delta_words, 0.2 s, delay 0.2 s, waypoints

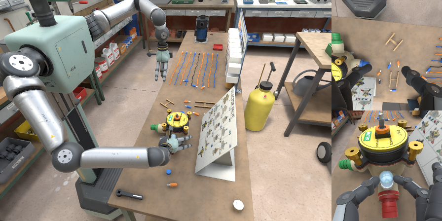R 2 747 643, 23 50 83, 97 0 -26, 25, tips 0 -23 145, 23 88 140, 0 20 146, -23 90 139. L -36 573 1018, 0 100 0, 23 0 97, 57, tips 0 38 145, 23 -103 129, 0 -36 147, -23 -103 129. Base. Camera 857, -3 65 76, 100 5 0

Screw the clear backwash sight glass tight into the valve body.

R right 2 up 2 ccw 9 close 20t500512497i500500499m500483494r500500500 L left 1 away 1 tipaway 0 open 1t500500500i500500500m500500500r500500500 B500500500
